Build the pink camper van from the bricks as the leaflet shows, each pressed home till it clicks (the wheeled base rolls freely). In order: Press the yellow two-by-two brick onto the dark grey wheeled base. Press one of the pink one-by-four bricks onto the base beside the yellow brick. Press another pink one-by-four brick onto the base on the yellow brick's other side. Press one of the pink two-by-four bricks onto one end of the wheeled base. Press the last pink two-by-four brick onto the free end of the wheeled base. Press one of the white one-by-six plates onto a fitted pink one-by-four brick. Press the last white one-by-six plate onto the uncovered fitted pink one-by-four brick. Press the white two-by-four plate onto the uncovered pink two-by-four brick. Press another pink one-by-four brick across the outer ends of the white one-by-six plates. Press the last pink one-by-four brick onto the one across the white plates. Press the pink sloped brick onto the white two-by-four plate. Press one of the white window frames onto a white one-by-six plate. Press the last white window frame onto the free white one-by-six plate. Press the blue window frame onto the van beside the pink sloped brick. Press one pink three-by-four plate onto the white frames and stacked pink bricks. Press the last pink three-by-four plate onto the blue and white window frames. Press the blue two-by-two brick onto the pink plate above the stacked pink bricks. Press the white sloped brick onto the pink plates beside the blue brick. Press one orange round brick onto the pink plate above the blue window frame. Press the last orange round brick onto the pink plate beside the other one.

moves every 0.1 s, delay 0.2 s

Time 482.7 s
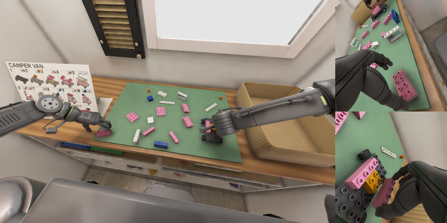C551 R564614322540591494516500599040t513503605i513574605m505538553r491536547l482535543e601527285 L419617320500600500402500482074t513504604i520417605m505417605r492466556l482467550e372551251 E508551

R500499499
hold
hold
hold
R500499500
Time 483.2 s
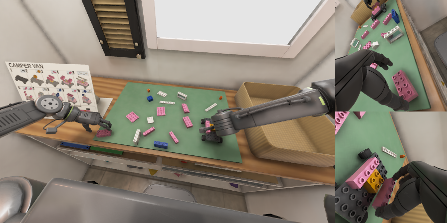C551 R564615322540591494516500599040t513503605i513574605m505538553r491536547l482535543e601527285 L419617320500600500402500482074t513504604i520417605m505417605r492466556l482467550e372551251 E508551

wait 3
R498500500500501500500e494497504
R495501500499502500500e487495508
R494502500e485494509
R496503500e488494507
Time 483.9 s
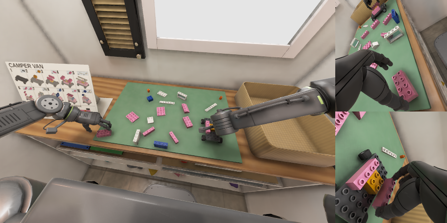C551 R563615322540591494517500599040t513503605i513574605m505538553r491536547l482535543e600527286 L418617320500600500402500482074t513504604i520417605m505417605r492466556l482467550e372551251 E508551

R499503500
R500503499
R501504499
R501504499
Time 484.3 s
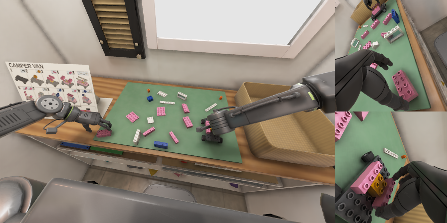C551 R562616322540591492518501598040t513503605i513574605m505538553r491536547l482535543e596525288 L419617320500600500402500482074t513504604i520417605m505417605r492466556l482467550e372551251 E508551

hold
hold
hold
Rt502522498i501478498l500500501
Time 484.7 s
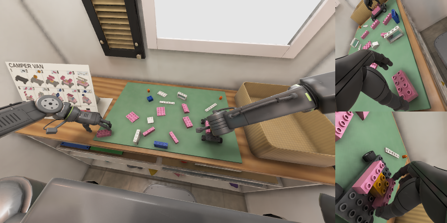C551 R562617323540591492518501598040t512503605i513574605m505538553r491536547l482535543e596526289 L419617320500600500402500482074t513504604i520417605m505417605r492466556l482467550e372551251 E508551

R501501499t503534494i502467494
R501505499t503535493i503466493
R502509499i504465493l501500500
R502512498
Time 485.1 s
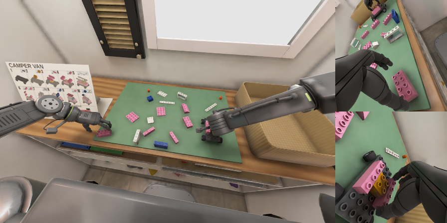C551 R562617323540591492518501598039t512504604i511574605m505538553r491536547l481535543e596526289 L419617320500600500402500482074t513504604i520417605m505417605r492466556l482467550e372551252 E508551

R503514498t505534494
R503512499
Rt504535494i504466494
hold
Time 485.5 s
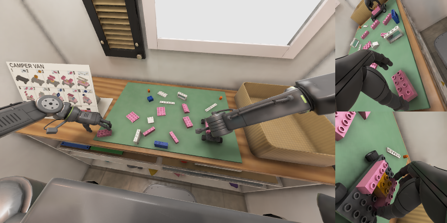C551 R562619323540591493518500598039t510505604i511574605m505538553r491536547l482535543e596528290 L419617320500600501402500482074t513504604i520417605m505417605r492466556l482467550e373551252 E508551

hold
hold
hold
R504506498t504527497i504474497 L502506501499499500500
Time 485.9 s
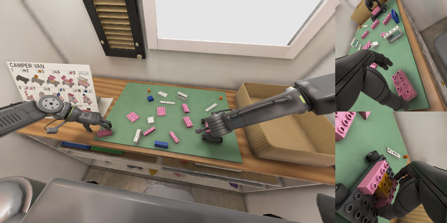C551 R562619323540591493518499598039t509505604i510574605m505538553r491536547l482535543e596528291 L419617320500600501402500482074t513504604i520417605m505417605r492466556l482467550e373551253 E508551

R504503498t501509500i501491500 L503514501
R504501498t500499500i500501500 L503519501
R504499499t500499500i500501500 L502518500t500496500i500503500m500503500
Rt499498500i500501500 L501515499t500494501m500502500
